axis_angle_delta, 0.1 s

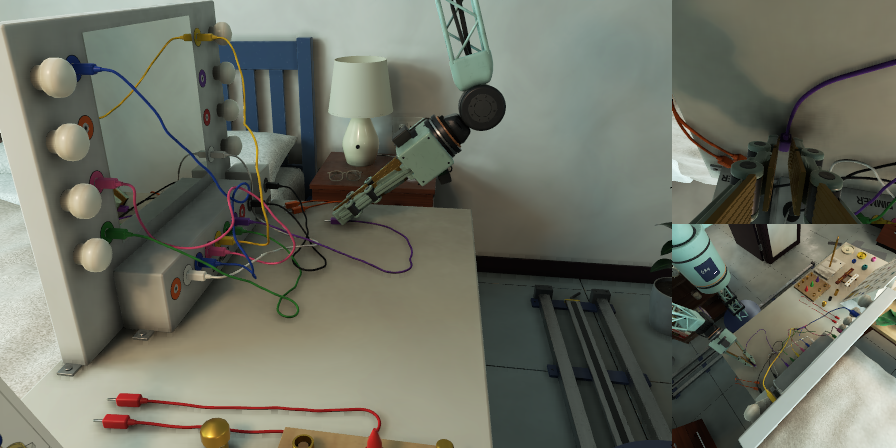R 761 -192 30, 77 9 -64, -12 99 0, 12. Camera 585 869 479, 17 -90 -41, -98 -17 -2

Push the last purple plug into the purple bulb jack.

position: -0.1 0.0 0.6; rotation: -0.18 0.92 -0.34 0.1; gripper: 0.0
